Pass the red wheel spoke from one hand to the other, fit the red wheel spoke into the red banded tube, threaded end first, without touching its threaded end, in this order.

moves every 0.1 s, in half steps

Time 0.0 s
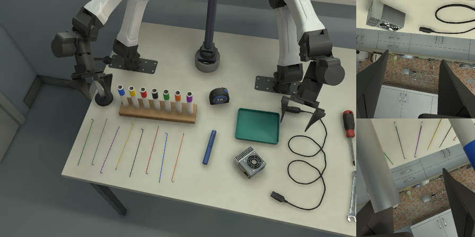C561 R421730398514561422598482504075 L582730365463559428588498453075

hold
R500498497502500499500 L499498498
R500492490503500497460 L495494497500502503500
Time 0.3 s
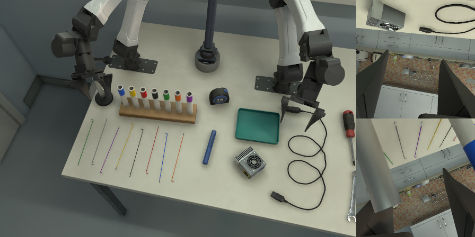C561 R421730398514561422598482504075 L582730365463559428588498453075

R501478470510502497460 L483480488499504506500
R505462444519502492460 L466462478502508512500
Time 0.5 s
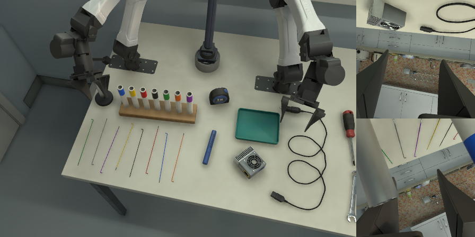C561 R421728396515562423598481504049 L581728364462559429588499452075

R513454419529504489477 L450448468503512516500
R525458401538504489500 L440440462503514519500
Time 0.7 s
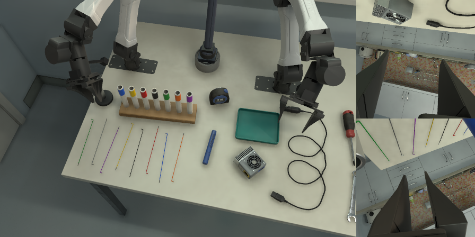C561 R422724389516567428598478501026 L577724361457558431586503449075

R541476396542506494500 L434438461504516520500
R557500403543506498500 L432436463504516520500
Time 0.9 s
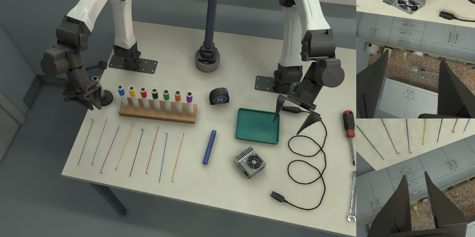C561 R425720378516575436597476496026 L571718358450556434583509445075

R573524413541508502500 L431438467505516519500
R584542425538508508500 L429440471505516519500
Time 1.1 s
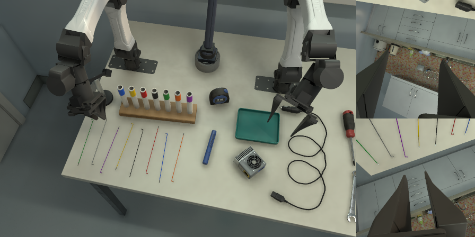C561 R431722369514583446597477491026 L565712354443553437579514441075

R589554441531508513500 L427444472507516518500
R593562452526508515500 L424448472510518518500
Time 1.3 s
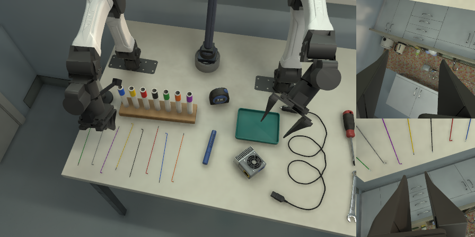C561 R440727362510588454597482486026 L558707352437551441575520437075

R594568463518508516500 L424450475510518518500
R596572472514506517500 L424454477511518517500
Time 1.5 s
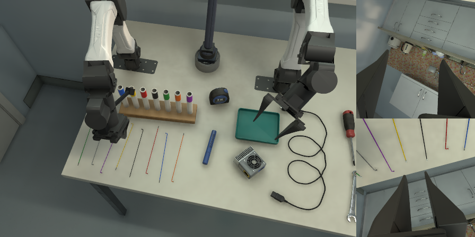C561 R448733358504591459598488483026 L551702349431549446570525434075

R594568479511506517500 L429460484510516515500
R585560484507504515500 L437470487510514512500
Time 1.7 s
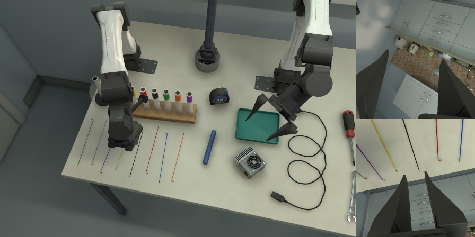C561 R457739356498593463598494481026 L545698347426547451565531431075

R562542490503504513500 L455482493508510509500
R537526495 L475490498
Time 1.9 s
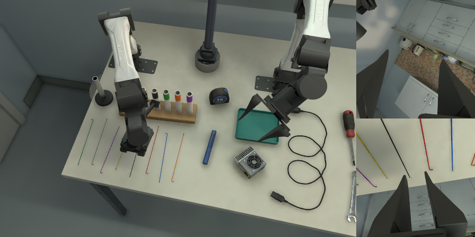C561 R464744355494593464598499480026 L540697346423546455562534429075

R517512496 L488496502503502503500
hold
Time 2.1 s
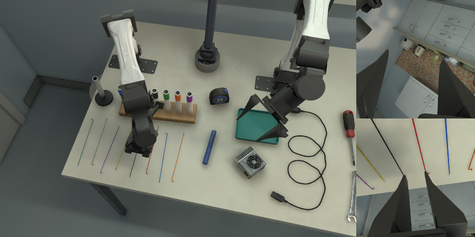C561 R466745355493593464598500480026 L539696346423546456561535429075

L497498500
hold
hold
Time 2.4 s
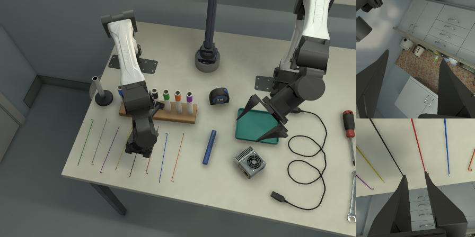C561 R466745355493593464598500480026 L539696346423546456561535429075

R500504497
R502510499497500500500
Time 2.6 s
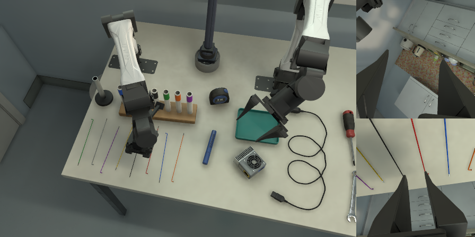C561 R466745355493593464598500480026 L539696346423546456561535429075

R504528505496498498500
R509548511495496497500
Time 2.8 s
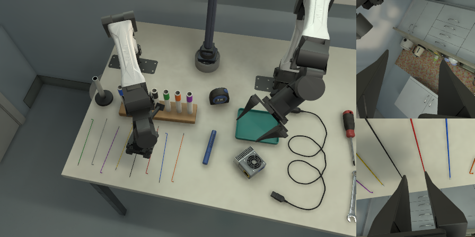C561 R466749356494593463598499480026 L539696346423546456561535429075

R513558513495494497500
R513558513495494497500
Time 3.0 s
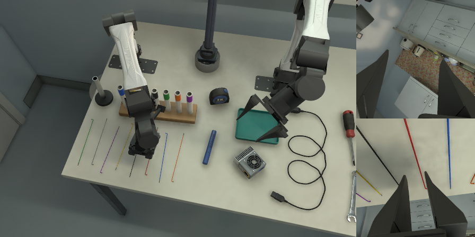C561 R468754357495592462598498482026 L539696346423546456561535429075

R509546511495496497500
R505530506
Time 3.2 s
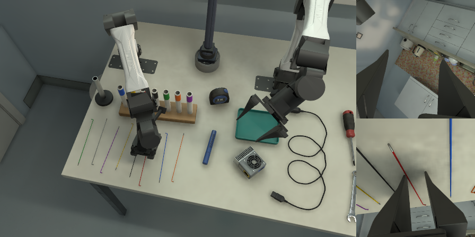C561 R468758358496592460598497483026 L539696346423546456561535429075

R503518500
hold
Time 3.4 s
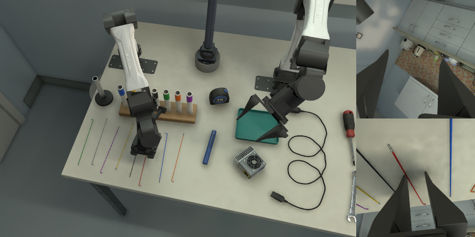C561 R468758358496591460599497483026 L539696346423546456561535429075

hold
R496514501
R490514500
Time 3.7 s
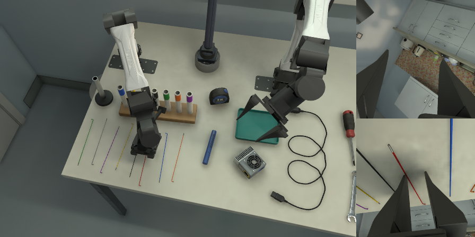C561 R467758358496591459599497483026 L539696346423546456561535429075

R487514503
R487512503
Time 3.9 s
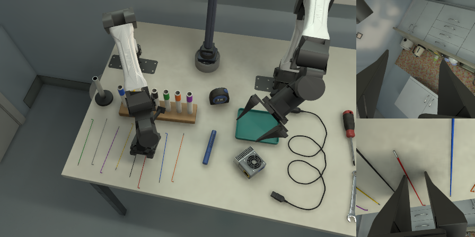C561 R467758358498591459598495483026 L539696346423546456561535429075

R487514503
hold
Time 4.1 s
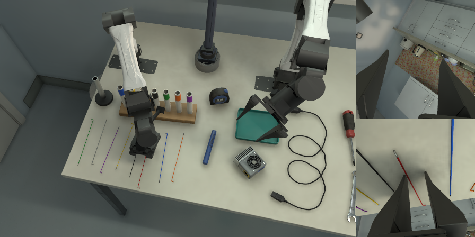C561 R467758358499591459598494483026 L539696346423546456561535429075

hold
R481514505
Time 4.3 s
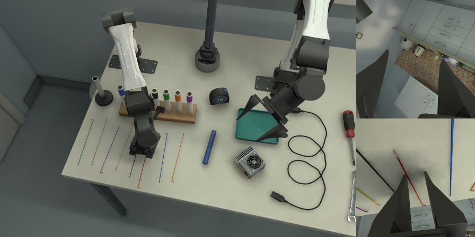C561 R467758358499591459598494483026 L539696346423546456561535429075

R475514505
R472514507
